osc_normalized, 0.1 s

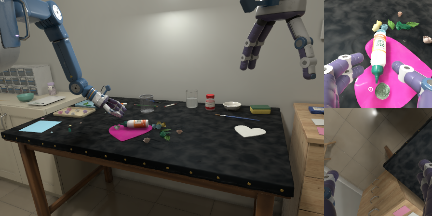R 659 -225 356, 0 0 -100, 0 100 0, 126, tips 0 -75 146, 12 74 147, -12 74 147. L 461 473 82, 73 -31 -61, -39 -92 0, 45, tips 0 32 145, 12 -31 146, -12 -31 147. Camera 288 -565 425, 33 89 -30, 93 -36 -5

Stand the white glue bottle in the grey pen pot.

[0.000, 0.000, 0.000, 0.000, 0.000, 0.000, -1.00, 0.000, 0.000, 0.000, 0.000, 0.000, 0.000, 0.000, 0.000, 0.000, 0.003, -0.002, -0.011, 0.000, 0.000, 0.000, 0.28, 0.000, 0.000, 0.000, 0.000, 0.000, 0.000, 0.000, 0.000, 0.000]
